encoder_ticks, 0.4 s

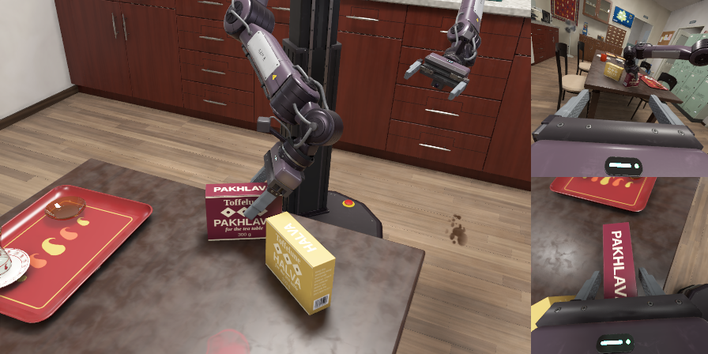R joints 39 24 -29 46 -28 -92 -41, 561 -436 831, -18 -61 -77, -96 27 0, 69. L joints -17 60 -38 113 4 28 -137, 378 98 944, 54 -84 -7, -81 -54 21, 110. Torso joints 807. Camera 1347 -697 1401, -80 30 -53, 34 94 1
2494,2319,1717,2568,1735,1001,1582,69,1852,2735,1618,3335,2096,2365,489,110,807

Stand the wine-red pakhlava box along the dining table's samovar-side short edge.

2492,2321,1713,2571,1736,1000,1585,58,1852,2735,1618,3335,2096,2365,489,110,807
